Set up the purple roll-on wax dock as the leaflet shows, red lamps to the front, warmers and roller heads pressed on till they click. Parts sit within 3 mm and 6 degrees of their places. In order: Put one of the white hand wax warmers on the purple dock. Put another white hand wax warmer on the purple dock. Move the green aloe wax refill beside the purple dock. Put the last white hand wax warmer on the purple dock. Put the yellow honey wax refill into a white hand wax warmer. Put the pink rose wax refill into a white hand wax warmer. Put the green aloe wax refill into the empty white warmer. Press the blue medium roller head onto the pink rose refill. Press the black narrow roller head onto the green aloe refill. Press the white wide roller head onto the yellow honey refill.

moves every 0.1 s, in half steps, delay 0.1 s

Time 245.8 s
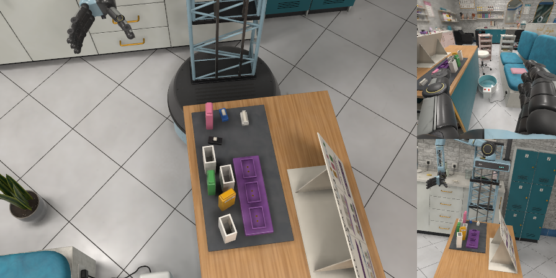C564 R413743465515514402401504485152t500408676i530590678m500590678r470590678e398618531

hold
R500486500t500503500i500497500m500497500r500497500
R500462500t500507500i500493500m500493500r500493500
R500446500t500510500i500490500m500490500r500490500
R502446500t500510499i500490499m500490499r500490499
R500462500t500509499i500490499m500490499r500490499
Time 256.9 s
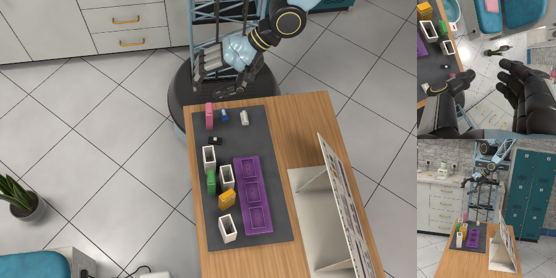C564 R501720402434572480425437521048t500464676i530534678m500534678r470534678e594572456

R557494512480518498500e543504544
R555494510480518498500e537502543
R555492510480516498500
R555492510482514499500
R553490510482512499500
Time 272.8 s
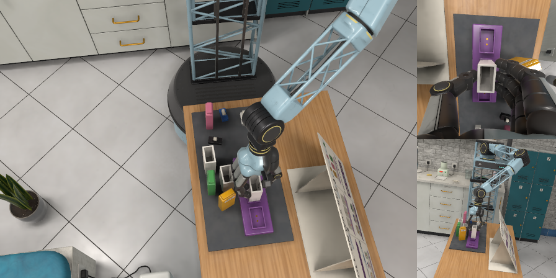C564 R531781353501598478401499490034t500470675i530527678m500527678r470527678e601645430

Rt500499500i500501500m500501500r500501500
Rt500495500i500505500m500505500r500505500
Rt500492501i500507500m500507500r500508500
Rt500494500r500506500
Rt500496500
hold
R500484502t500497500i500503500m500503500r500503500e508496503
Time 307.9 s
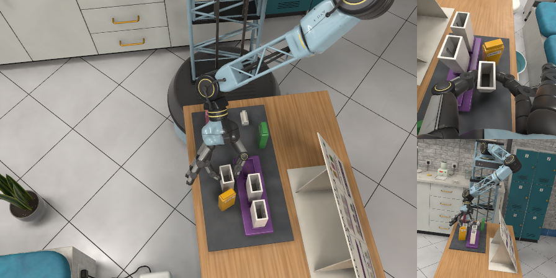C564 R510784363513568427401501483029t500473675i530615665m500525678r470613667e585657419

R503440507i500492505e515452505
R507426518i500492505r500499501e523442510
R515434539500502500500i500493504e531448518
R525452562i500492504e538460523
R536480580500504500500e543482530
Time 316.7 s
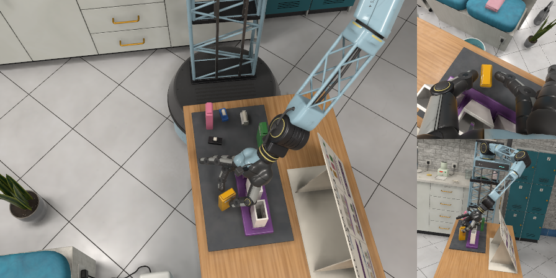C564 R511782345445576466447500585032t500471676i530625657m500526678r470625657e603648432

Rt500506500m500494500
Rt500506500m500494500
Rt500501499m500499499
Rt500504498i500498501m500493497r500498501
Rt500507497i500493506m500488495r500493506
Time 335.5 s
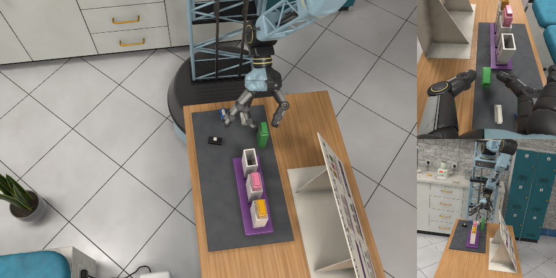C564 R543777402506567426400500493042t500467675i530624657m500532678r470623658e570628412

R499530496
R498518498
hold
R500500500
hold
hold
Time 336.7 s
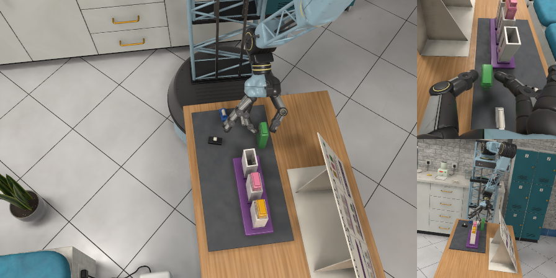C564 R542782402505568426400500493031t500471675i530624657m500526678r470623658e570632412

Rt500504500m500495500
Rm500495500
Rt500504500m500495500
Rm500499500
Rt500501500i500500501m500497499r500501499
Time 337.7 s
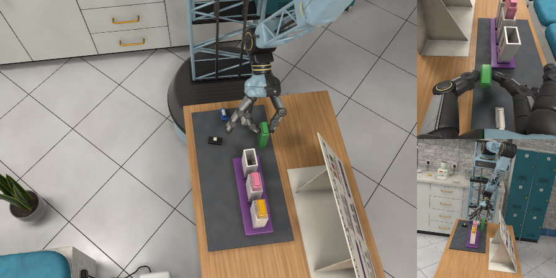C564 R543781402505568427400500493020t500476675i530617663m500519677r470613666e570631412

R494422489i500492506r500495503e492414511
R488402477500498500500i500492505r500493504e487390518
R484392467i500492505r500493504e477374524
R481390460i500492505r500492504e468366531
R476390455i500492505r500493504e461366538
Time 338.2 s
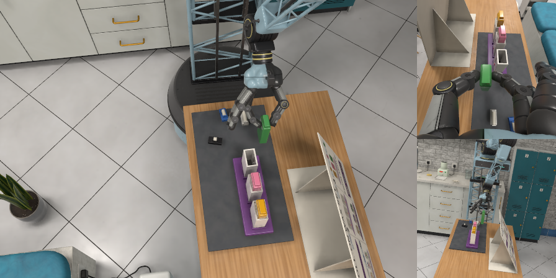C564 R540758396506568427400500492020t500476675i530605671m500519678r470603672e566603416

R475394449500498500500i500492504r500494503e456370543
R469426435i500495502r500494503e452408530
R462478420500496500500e451466501
R462522420i500497501r500497501
R470542442500498500500
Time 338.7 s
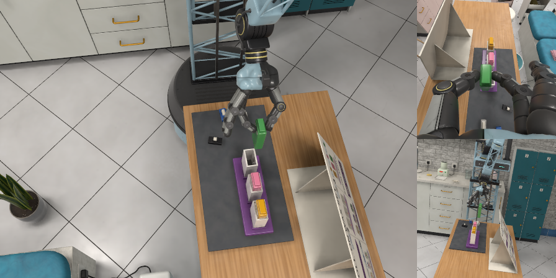C564 R531745379508568427401500489020t500476675i530597675m500519678r470595676e554587420

R485534471
R496520491
R498506498
hold
hold
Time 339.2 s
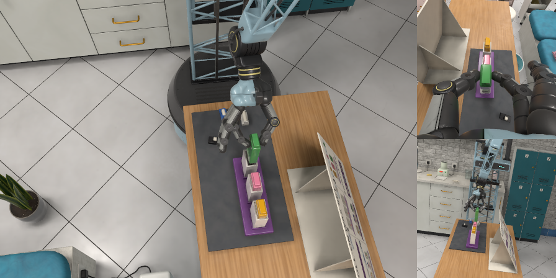C564 R529750375508567427401500489020t500476675i530595676m500519678r470595676e552591417

hold
R498506500
R496512499500500498500
R496520501
R498522502e502526488
R500532502e509536485
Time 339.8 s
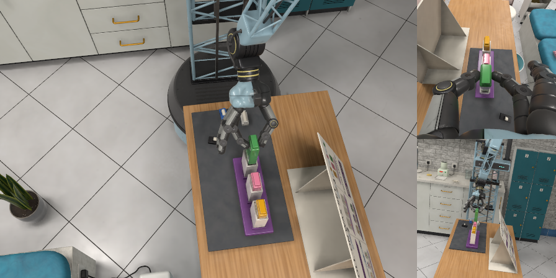C564 R529753375509568427401501489020t500476675i530595676m500519678r470595676e551595415

R500542500e507546483
R500558500e504562478
R500566500e504570476
R500560502e504566480
R500550502
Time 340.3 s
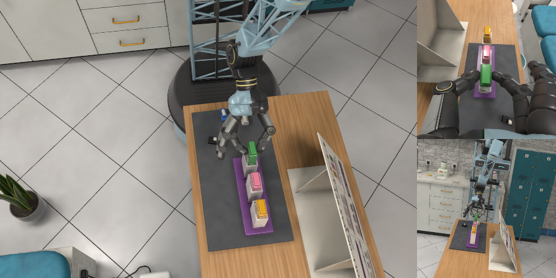C564 R529766375509567427401501489020t500476675i530595676m500519678r470595676e553610410

R500534502
R500522500
R500512500
hold
hold
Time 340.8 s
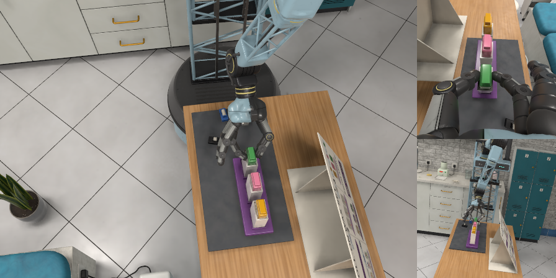C564 R529772375509567426401501489020t500476675i530595676m500519678r470595676e552616408

R500502500t500507498m500490497
R500500500t500502499m500496499
Rt500499500m500501500
hold
Rt500499500m500501500
Rt500499500
Rt500497500m500503500
Rt500492500i500510495m500509500r500510495
Rt500491500i500519489m500511500r500517491
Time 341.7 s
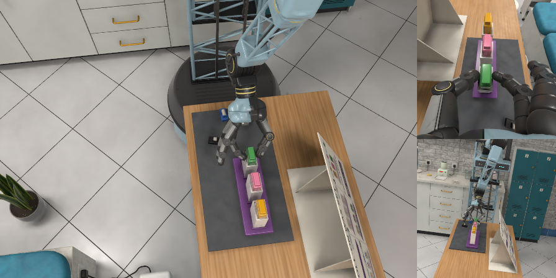C564 R529773375509567427401501489029t500472675i530597675m500524678r470596675e552615408

Ri500520488m500508500r500517490
Rt500497500i500518488r500516489
R500484500t500504500i500514490m500495500r500516488
R500460500t500504500m500495500
R496438509m500495500e501436518
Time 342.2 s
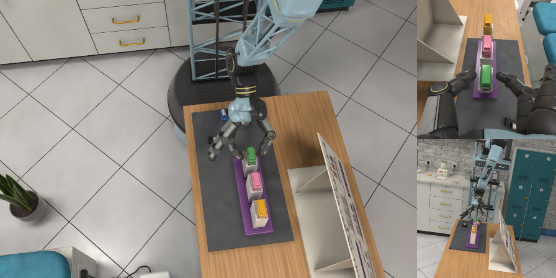C564 R529769375509567427401501489037t500468675i530623658m500528678r470623658e552612409

R489428528502498500500t500500501m500499500e498428522
R482450554504496501500t500502500i500499500m500495499r500499501e492452513
R474494577506494501500t500500501i500501499m500499500r500499500e483502495
R467536592506494501500i500501499e482552476
R466554596506494501500t500504499i500499501m500495499r500499500e479582470
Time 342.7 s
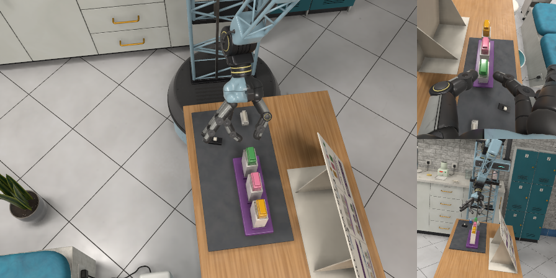C564 R524762389510570429401500486032t500469676i530625657m500525678r470621660e550606410

R466556596506494501500t500503500i500500501m500501500r500503497e479590470
R466558597506494501500r500503497e477598471
R466558596506494501500i500501499r500506495e472604475
R466558596506494501500r500503497e474604477
R466556596508494501500r500505496e474608485
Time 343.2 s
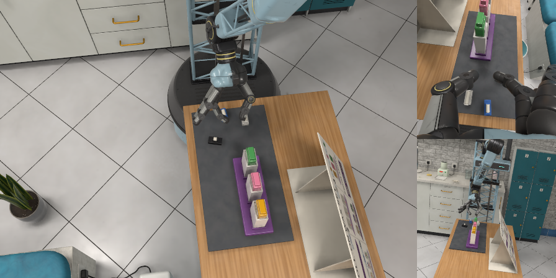C564 R516776413513574434402500481030t500472676i530623659m500525678r470621660e544631404

R466554596506494501500i500503497r500503497
R473550580506494501500e472600495
R479546559e482584499
R490532533r500501499e490552500
R495518515e496526499
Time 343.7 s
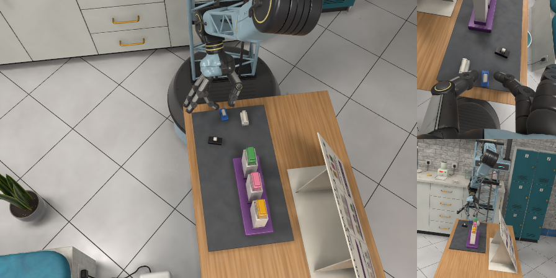C564 R510788431514576437403500478030t500472676i530622659m500525678r470624657e538653402

hold
hold
hold
R505524497502500500500
R505548495
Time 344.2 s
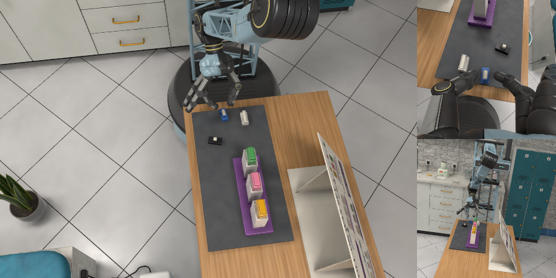C564 R510790431514577437403500478030t500472676i530622659m500525678r470625657e538655402

R505556493e501540504
R501544494e506532503
R503526494
R500512500
R500502500
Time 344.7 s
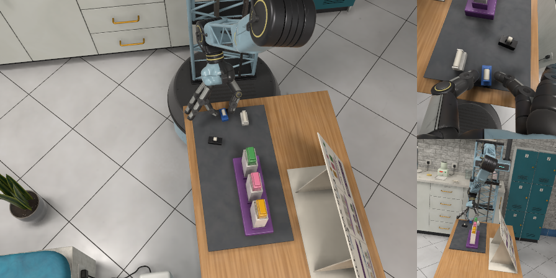C564 R511800430514577438403500478030t500472676i530622659m500525678r470625657e538662403

hold
hold
R501498496t500504500i500502498m500497501
R501498494500498500500t500505500m500496501
Rt500505500m500495500
Rt500505500i500503497m500494500
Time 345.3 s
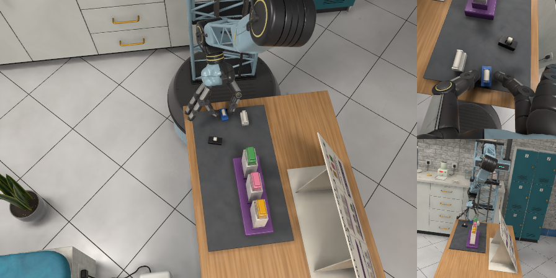C564 R511800429515577438403500477024t500475676i530621660m500523679r470625657e539661403

R500498500t500505500m500494500
Rt500505500m500494500
Rt500505500m500494500
Rt500502500m500499499
Rt500503499i500503497m500494498r500499501
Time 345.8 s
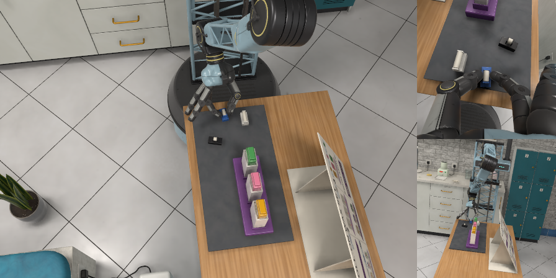C564 R511799429515577438403500477013t500481676i530621661m500517678r470625657e539661403

Rt500505498i500499500m500491496r500493506
Ri500496503
Rt500506498i500496503m500491497r500492506
Rt500504498i500498501m500494498r500492506
R500496500r500492506
R501474496r500492505
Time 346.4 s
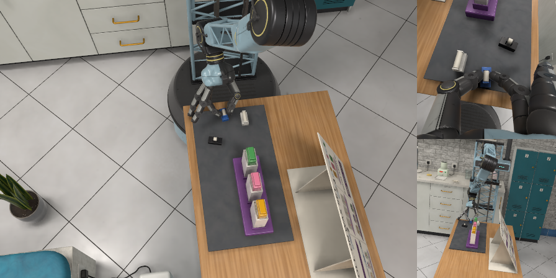C564 R511799429515577438403500477011t500481676i530610669m500515678r470613666e539661403

R504448487t500504499i500505496r500494504e511444496
R510428467500502500500e517406495
R516420448
R518418434500504500500e525372507
R519420426m500495498e530366514
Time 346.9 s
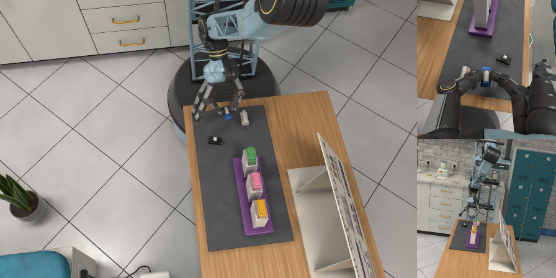C564 R513782420514577438402500478011t500481676i530609670m500515678r470607670e542638403

R522420425500504500500m500494498e529366521
R522420423500504500500t500505498i500505497m500493498r500498501e521366528
R520424422500504500500t500504498i500504497m500494498r500496502e520372534
R523426421t500505498m500493498e519376538
R524434415500504500500t500506498i500499500m500491497r500496502e517392540
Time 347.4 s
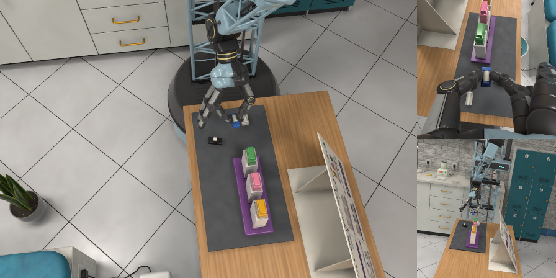C564 R519763400512577437402500481010t500482676i530612667m500515678r470604671e548606410

R527446407500504500500t500505498i500495503m500493497r500495502e515408539
R528462399500504500500t500504499m500494498r500499501e514432533
R529474396500504500500t500505498i500495503m500493497e513452527
R531488396500506500500i500495503m500492497r500500501e513474517
R531502396t500506498i500494503m500490497r500496502e515492507
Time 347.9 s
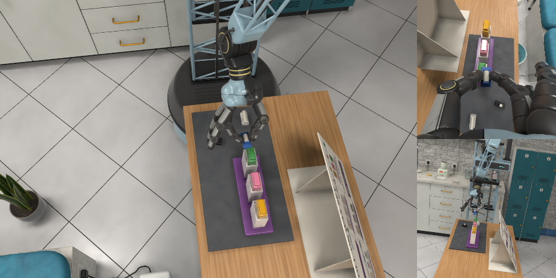C564 R526754376510577437401501485010t500482676i530606671m500515678r470602673e551590417

R531506396500504502500t500507497i500494503m500489496
R528510399500504502500t500508497i500494503m500488495
R522518425500504500500i500494503r500497501
R513524453500504500500i500495502r500497501
R504518480r500497501
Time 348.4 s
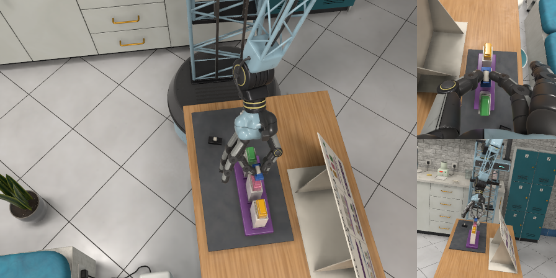C564 R532758354508577437401500488009t500482676i530597675m500515678r470596676e552593416

R501508492
Rt500506498i500499500m500492497e508506499
Rt500504499i500503499m500495499r500504499
Ri500507497r500507497
Ri500509496m500495498r500508496
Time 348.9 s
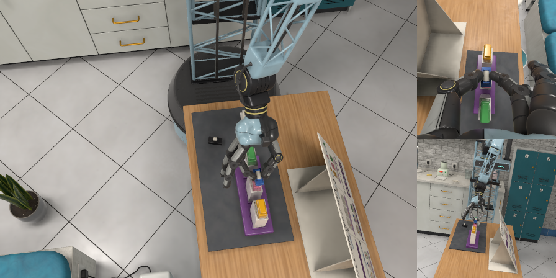C564 R532759353507577437401500489010t500482676i530598675m500515679r470599675e554595416

Ri500507496r500507496
R500502502502500502500i500504498m500493497r500504498
R500506502503502507500t500505498i500500499m500492497r500501500
R500512502503504509500i500498501r500498501
R500516502i500497502
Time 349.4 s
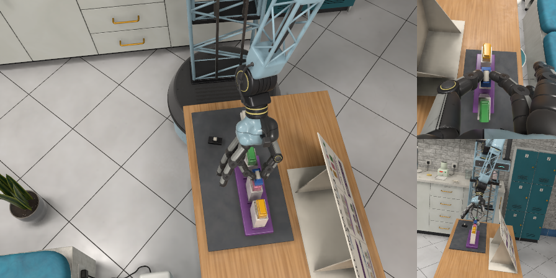C564 R532761354504578438401497490010t500482676i530603672m500515678r470604672e557596416

R500516502r500498501
R498514500i500498501r500498501
R500516500t500506498i500497501m500490497r500497502
R502520500t500507498i500496502m500489496r500495502
R502524500t500508497i500496502m500487495
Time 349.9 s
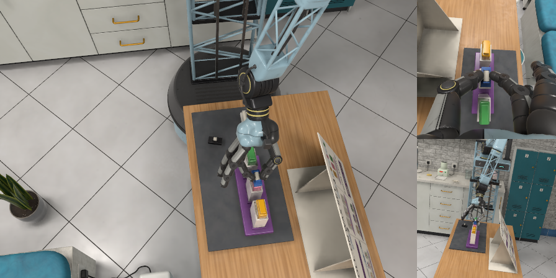C564 R532763354503578437400496491009t500482675i530599674m500515678r470600674e558599415

R500528502t500509497i500496502m500486495r500496501
R500522502m500484494r500498501
Rt500510496i500498501m500483493r500498501
hold
hold
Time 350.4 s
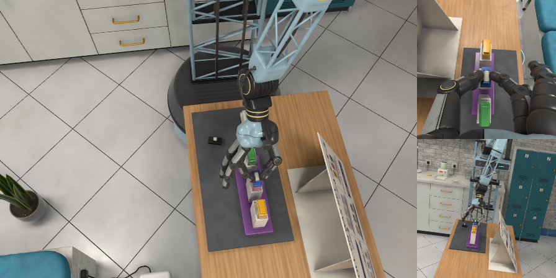C564 R531764354503578437400496491009t500483675i530595676m500515677r470595676e558600415

R502510502
R500502502
R500500500e502498502
hold
hold
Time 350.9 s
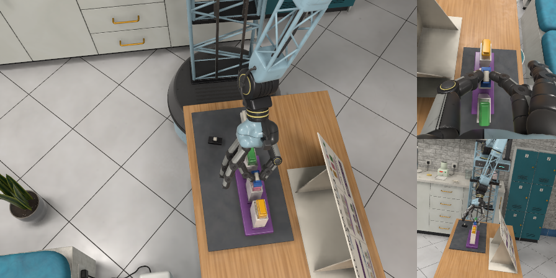C564 R532764354503578438401496491009t500483675i530595676m500515677r470595676e559600415

hold
R500500502t500507498m500487496
Rt500503499m500496498
Rt500499500m500501500
R500500500
Rt500499500m500501500
Rt500499500
Rt500497500m500503500
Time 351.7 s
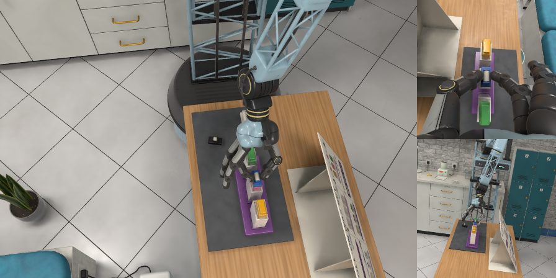C564 R532764354503578438401496491013t500481675i530595676m500517678r470595676e559599415

Rt500492500i500510495m500508500r500510495
Rt500489500i500519490m500509500r500519489
Rt500493500i500522486r500520488
Rm500503500r500518488
R497484504500496500500r500511492
R494458511500492500500i500506495r500508494
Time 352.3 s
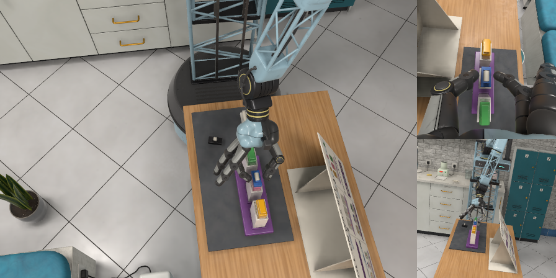C564 R532764354503578438401496491031t500472675i530614666m500526678r470618662e558598416

R482436523500482500500e457436514
R470428539500470498500r500503497e430428516
R460428550500462498500i500506495r500501499e410426516
R458428553501458496500r500501499e401426519
R460430554501458496500i500505496r500504497
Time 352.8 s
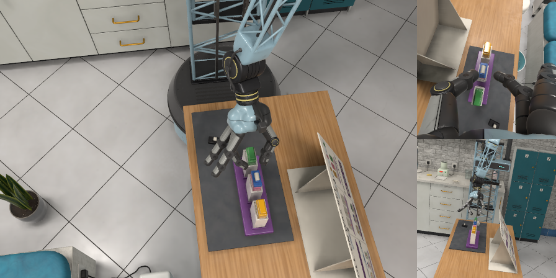C564 R526748362516578440405496469031t500471675i530617663m500526678r470622659e542581420

R460438552501458496500i500505496r500503497
R460454552501456496500i500505496r500501499
R460474554501456496500i500504496
R460498554501456496500e432506494
R460520552503458496500
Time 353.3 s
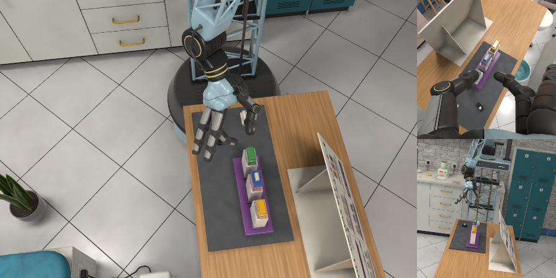C564 R517736376538577449422497437031t500471675i530623658m500526678r470625657e523573423

R460546552503458496500
R462572550503458496500
R462594550503458496500
R465604547502462498500
R467608545500464498500e458618452
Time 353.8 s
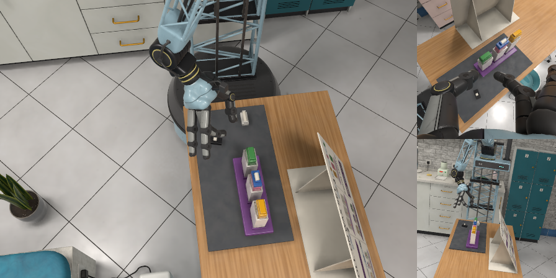C564 R508752388555577467449499414031t500471675i530624657m500526678r470624657e509592413

R470610543500466498500e467620457
R470610543502466498500
R470608541502468500500
R473596536500472500500
R483578525500480500500
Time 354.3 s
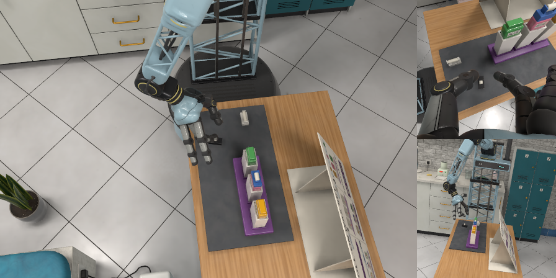C564 R501779399563576485477500403031t500471675i530624657m500526678r470624657e501622404

R491550515500488500500
R497524508
R498506502
hold
R500500500
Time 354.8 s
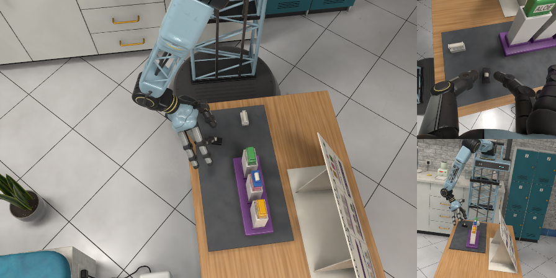C564 R499788402564576490484500401031t500471675i530624657m500526678r470624657e499629403

hold
hold
R506524499500500502500
R513548498
R516558499
R511546498500502502500
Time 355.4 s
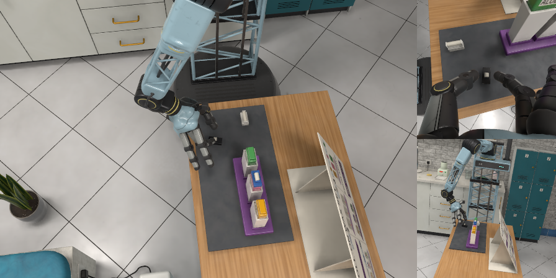C564 R501794402564576490484500401031t500471675i530624657m500526678r470624657e500635403

R504528499
R502512500
hold
hold
hold
R502502500t500503500m500497500
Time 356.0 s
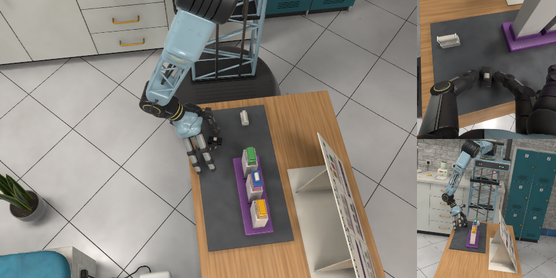C564 R502799402563577489483500401031t500471675i530624657m500526678r470624657e500638403

R502504500498498498500t500504500m500495500
hold
Rt500504500m500495500
Rt500504500m500495500
Rt500504500m500495500
